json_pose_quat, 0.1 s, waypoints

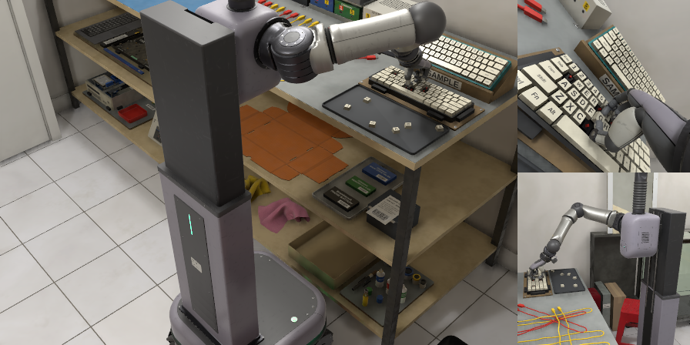R 558 -142 30, 0 0 -100, 100 -3 0, 5, tips 15 26 91, 15 50 91, 6 38 53, -8 36 47. Base. Camera -784 -1043 976, 50 60 -62, 75 -66 -4
{"arm": {"position": [0.558, -0.142, 0.030], "rotation": [0.002, -0.717, -0.697, 0.000], "gripper": 0.005, "thumb": [0.015, 0.026, 0.091], "index": [0.015, 0.050, 0.091], "middle": [0.006, 0.038, 0.053], "ring": [-0.008, 0.036, 0.047]}, "base": [0.000, 0.000, 0.000]}

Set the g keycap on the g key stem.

{"arm": {"position": [0.558, -0.142, 0.029], "gripper": 0.000, "thumb": [0.015, 0.028, 0.090], "index": [0.015, 0.048, 0.090], "ring": [-0.008, 0.035, 0.047]}}
